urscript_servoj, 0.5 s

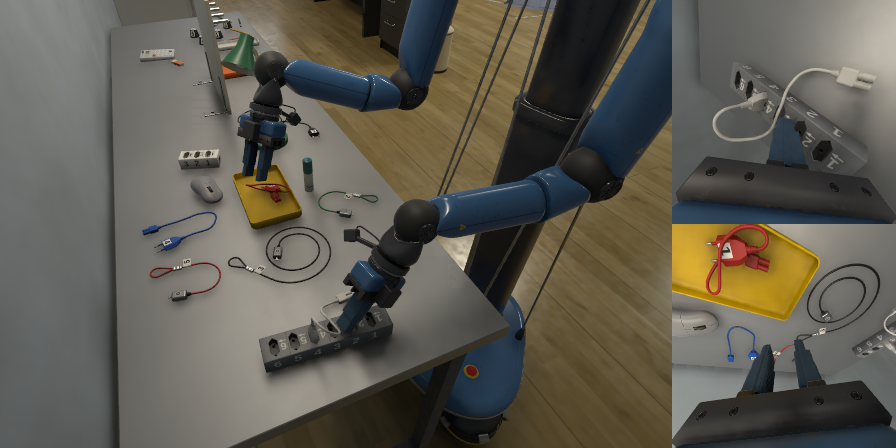R joints 23 3 107 20 -90 -39, 511 -316 138, 43 19 -88, -35 94 3, 30. L joints -21 1 90 -12 -56 110, 550 74 50, 60 -5 -80, -79 6 -60, 0. Torso joints 804. Base. Camera 799 387 664, -43 -59 -68, -80 60 -1
servoj([0.3933, 0.0572, 1.8692, 0.3406, -1.5777, -0.6759]) # right
rq_move(174) # right
servoj([-0.3664, 0.0256, 1.5660, -0.2072, -0.9768, 1.9222]) # left
rq_move(255) # left
set_torso([0.804])
set_base([0.000, 0.000, 0.0000])

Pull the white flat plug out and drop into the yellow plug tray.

servoj([0.1757, 0.1779, 1.7352, 0.4607, -1.5598, -0.8023]) # right
servoj([-0.3548, 0.0455, 1.4863, -0.1850, -0.9610, 1.9095]) # left
set_torso([0.802])
set_base([0.000, 0.000, -0.0002])
